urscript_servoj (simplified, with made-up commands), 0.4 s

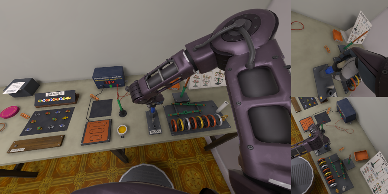R joints 114 1 -126 114 78 -79 148, 437 10 125, -1 1 -100, 79 -61 -1, 34, tips 13 16 105, 20 63 105, 5 62 105, -8 34 55, -18 32 49. Torso joints 665. Base. Head 7 51. Camera 127 9 561, 63 8 -78, 13 -99 0
servoj([1.9965, 0.0227, -2.2015, 1.9839, 1.3633, -1.3765, 2.5885])
rq_move(147)
set_thumb([0.013, 0.016, 0.105])
set_index([0.020, 0.063, 0.105])
set_middle([0.005, 0.062, 0.105])
set_ring([-0.008, 0.034, 0.055])
set_little([-0.018, 0.032, 0.049])
set_torso([0.665])
set_base([0.000, 0.000, 0.0000])
set_head([0.1287, 0.8870])

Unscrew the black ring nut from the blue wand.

servoj([2.0453, -0.1994, -2.3487, 1.5924, 2.0195, -1.4214, 2.8968])
rq_move(154)
set_thumb([0.013, 0.019, 0.105])
set_index([0.020, 0.060, 0.105])
set_middle([0.005, 0.060, 0.105])
set_little([-0.018, 0.033, 0.049])
set_torso([0.664])
set_base([0.000, 0.000, 0.0003])
